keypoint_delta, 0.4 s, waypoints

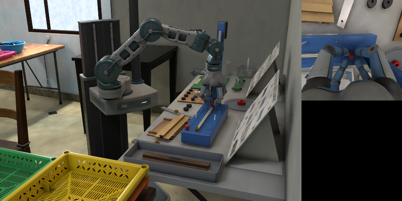R 281 522 1444, 3 100 7, 93 -5 36, 34, tips 0 -27 157, 26 0 157, 0 26 157, -27 0 157. Base. Camera 613, -1 33 94, 100 2 0

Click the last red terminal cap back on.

R482470471502500501494501498t500500500i500500501m500500500r500500500 B500500500
